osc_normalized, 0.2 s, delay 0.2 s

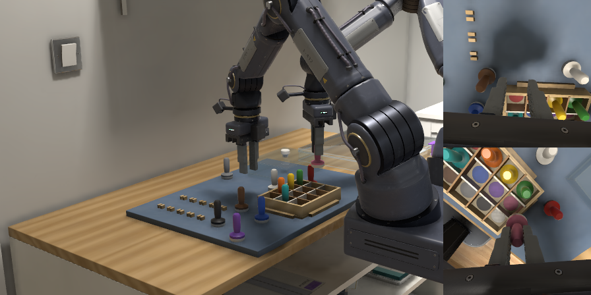R 404 -67 140, 0 0 -100, 79 -62 0, 16. L 509 79 110, 0 0 -100, 0 -100 0, 28. Base. Camera -535 1257 575, 67 -70 -25, -73 -69 -4

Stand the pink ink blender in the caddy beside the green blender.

[0.000, 0.000, 0.000, 0.000, 0.000, 0.000, 0.82, 0.000, 0.000, 0.000, 0.000, 0.000, 0.000, 0.49, 0.000, 0.000, 0.000]
